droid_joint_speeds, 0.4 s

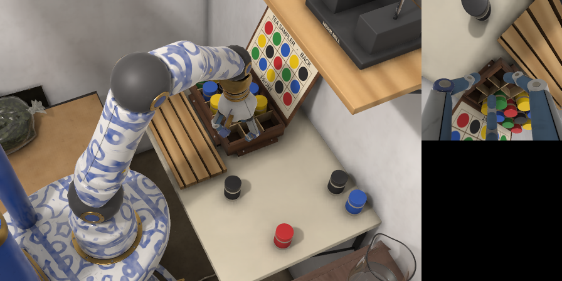R joints 43 16 47 120 -20 44 -72, 470 -18 963, 11 -3 -99, 4 100 -2, 49, tips 0 -32 146, 28 17 147, -28 16 147. Torso joints 520. Base. Camera -131 -556 2054, 39 42 -82, 74 -67 1

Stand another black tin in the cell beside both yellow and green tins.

[0.73, -0.55, 0.06, 0.53, 0.68, -0.24, -1.06, 0.66, 0.000, 0.000, 0.000, 0.000, 0.000, 0.000, 0.000, 0.000, 0.000, 0.000, 0.000, 0.000, 0.000]
